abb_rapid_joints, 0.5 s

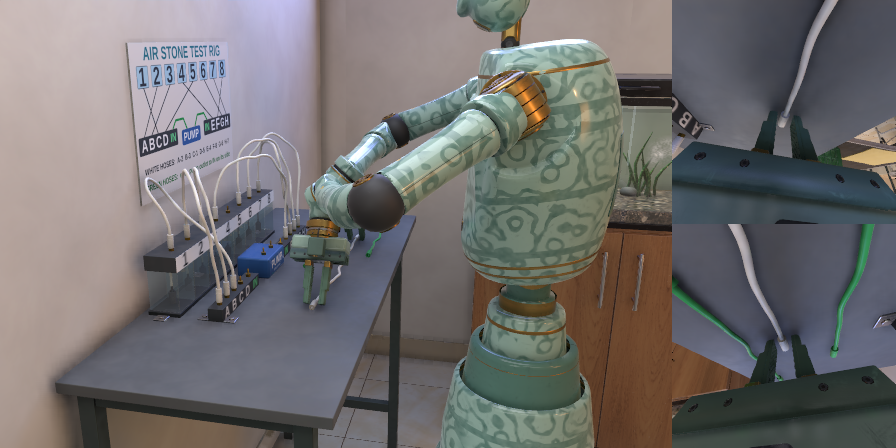R joints 76 17 -97 92 116 -139 44, 428 -139 817, -3 -50 -87, 100 -5 -1, 22. L joints 64 43 -83 108 102 -140 28, 423 293 817, 0 50 -87, -100 0 0, 20. Torso joints 309. Base. Camera 117 1405 1304, 22 -93 -28, -97 -23 0
T_ROB_R: MoveAbsJ [75.5,16.8,-96.5,92.3,116.2,-138.6,44.3], vmax, fine, tool0;
T_ROB_R: g_MoveTo 21.9;
T_ROB_L: MoveAbsJ [64.3,43.2,-83.1,107.5,102.1,-139.7,27.6], vmax, fine, tool0;
T_ROB_L: g_MoveTo 20.0;
Set_torso [308.9];
Set_base [0.0,0.0,0.0];

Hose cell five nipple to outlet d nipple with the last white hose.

T_ROB_R: MoveAbsJ [76.7,18.5,-95.4,95.3,116.3,-137.3,45.7], vmax, fine, tool0;
T_ROB_R: g_MoveTo 0.0;
T_ROB_L: MoveAbsJ [65.3,44.8,-81.9,109.8,103.1,-138.5,28.6], vmax, fine, tool0;
T_ROB_L: g_MoveTo 0.0;
Set_base [0.0,-0.1,0.0];
